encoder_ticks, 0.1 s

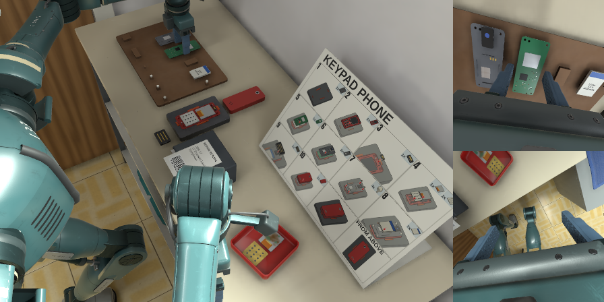R joints 94 45 -64 115 -74 115 -106, 374 -182 220, 0 0 -100, 0 -100 0, 110. L joints 82 77 -85 69 89 -87 8, 433 588 35, 0 0 -100, 29 -96 0, 51. Torso joints 256. Base. Camera 348 -430 841, 13 58 -80, 98 -21 0
3118,2561,1324,3352,1205,3356,839,110,2978,2921,1085,2829,3064,1059,2144,51,256,0,0,2048

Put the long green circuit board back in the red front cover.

3118,2561,1324,3352,1204,3356,839,110,2970,2920,1084,2827,3066,1067,2143,51,256,0,0,2048
